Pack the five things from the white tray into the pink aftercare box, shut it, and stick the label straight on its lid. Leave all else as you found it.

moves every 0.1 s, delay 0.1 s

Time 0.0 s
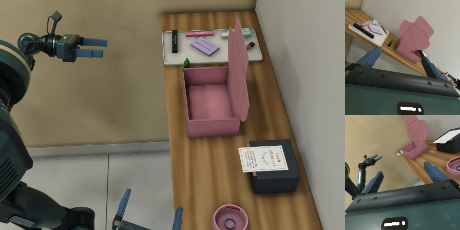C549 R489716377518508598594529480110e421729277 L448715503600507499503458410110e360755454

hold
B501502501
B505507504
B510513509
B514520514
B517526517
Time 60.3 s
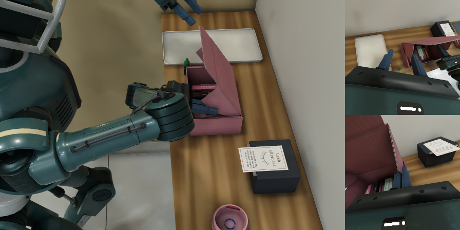C549 R529725454597523502501504400001e498667396 L515696514568568473462502408048e413670565

L516486490503519502500
L519486483503519502503
L523487473503519502500
L525489466503518503500
L524490461503518502500
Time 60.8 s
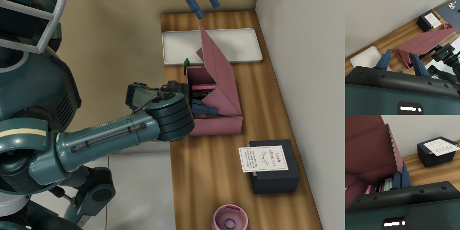C549 R529725454597523502501505400001e498667396 L525688508550573454429504429056e429665559

L521493459503518502504
L516496459503518502500
L511499459503518502500
L505503461503518502500e529495470
L500506461503518502500
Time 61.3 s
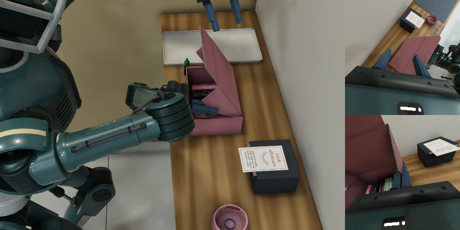C549 R529725454597523502501505400001e498667396 L535684488531578445411503455060e452661543

L496508462503518502500
L493510464503518502500
L488513472502514502500
L483516481501508501500
L481517491500503500500
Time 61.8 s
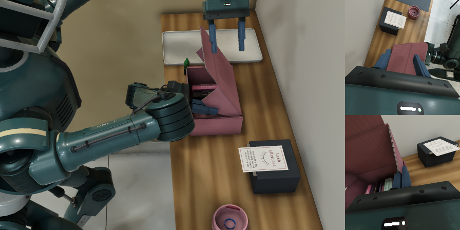C549 R529725454597523502501505400001e498667396 L534688468508582443401501487060e463662530

L481518497500501501500
L483520499
L486521499500500501497
L491523500500500501500
L498524500500500501495
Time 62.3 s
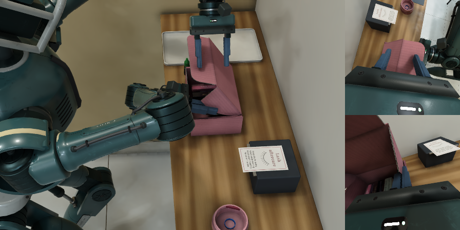C549 R528725454597522502501505400002e498667397 L523699464504582442400499492056e459666537

L505523500500500501500e504508498
L508521500500500501497e506506495
L506513501
L503507501
hold
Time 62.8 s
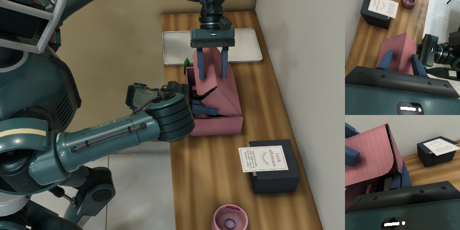C549 R529725454597523502501504400001e498667396 L525709464503581442400498492049e460670537

hold
hold
R500499500500500500523
hold
hold
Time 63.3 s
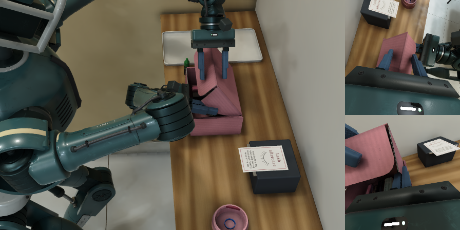C549 R529725454597523502501504400001e498667396 L525709464503581442400498492049e460670537

hold
hold
hold
hold
R494499500e497495506
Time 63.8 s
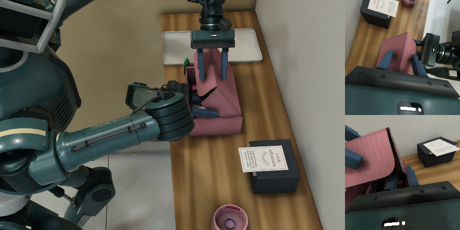C549 R529725454597523502501504400024e498667396 L525709464503582442400498492049e460670537

R485497500e494488511
R480495500e491484516
R478494500e490484516
R479495500e492489513 L500502501501501496500
R481496500e495495509 L498506502501502491500
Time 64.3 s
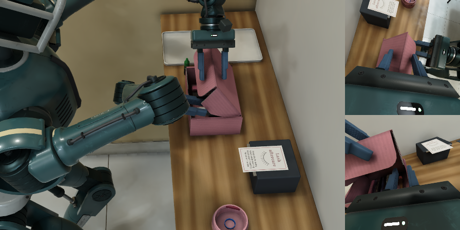C549 R520723454597523502501504400024e494661402 L525709464503582442400498492049e460670537

R487497500 L496509503501502488500
L494512503501501486500
L493512502501500486500
L493512500501500486500
R501499500500501499500 L492514500501500487500
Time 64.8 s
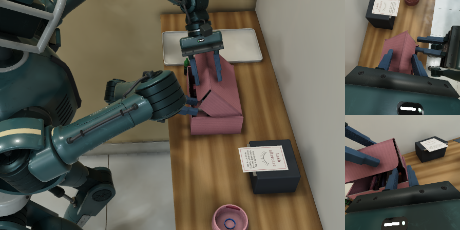C549 R515722454597524502501504400025e493660404 L522713465519580443402520495049e453672544

L492516500502500489500
L493516500502500494496
R502495500501500498500
hold
hold
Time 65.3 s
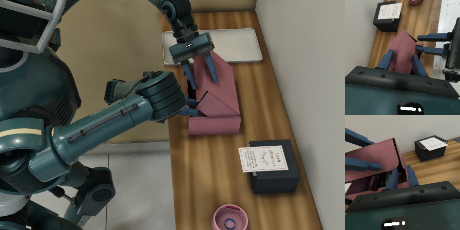C549 R515723454597525502501503400025e493660405 L520715465536574443409540495051e447673550

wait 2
L498510502501501509500
R500494500 L499506503501501513500
R492493500 L500504503501501514500
R483492498499499498500e493490509 L500503503502501512500
R483492494493497499500e489480509 L501504503502500508500
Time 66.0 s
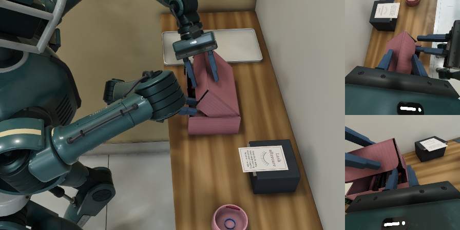C549 R514722454597524502501504400025e493660405 L520714465528577442405532496050e450673548

R488495490487494501500e490478502 L500503500501500502500
R496498491488494501500 L499504500500500498500
hold
R500500499
hold
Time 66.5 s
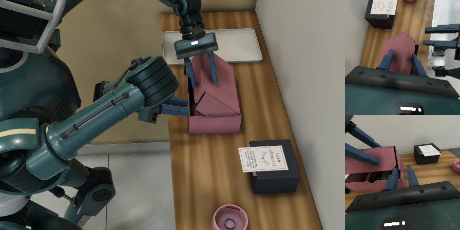C549 R509719450597524506509489401024e489652406 L520716466523579443404527497047e450673547

hold
R503500494494497501500 L497507501501500494500
R506500489487494501500 L495514502501500487500
R506500486484492501500 L494517502501499483500
R506500486484492501500 L493517501501499484503
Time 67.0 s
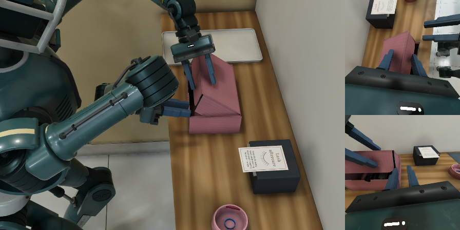C549 R510719448597525508513480403024e489649404 L519719466530577443407535498047e448674550

R507500486484493502500 L493512500500500492500
R507500486484493502500 L493507500500501501503
R507500486484492501500e492482489 L493505500500500510500
R507500486484492501500 L493504499500500516503
R508501486484492502500 L495503499499500518500
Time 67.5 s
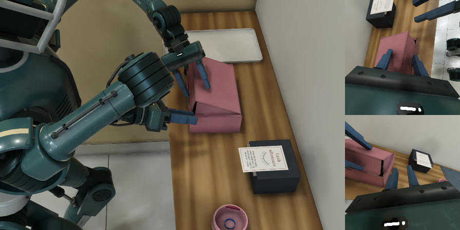C549 R513719440595530513527452416024e486641397 L515724466537574444410543497054e444676553

R509502486484493502500 L495504499499501518500
R510502486484493501500 L495507499500501518500
R511502486484492501500 L495510500500500516500
R512503486484492502500 L496513500500500511500
R511504486484493502500e498494483 L498514500500500506503
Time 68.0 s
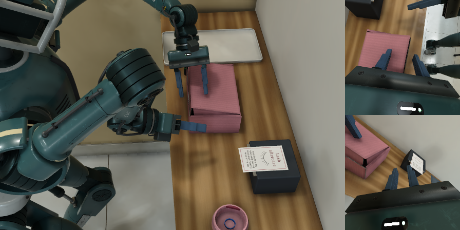C549 R518720433592535516537432437024e483634390 L512727466514581443401515498057e450677548

R512504486484493501500e507504471 L499513500
R514505485484492501500e512511460 L500510500
R515506484484492502500e511514457
R514506485484492502500e508514459
R515505486484492501500e505514463
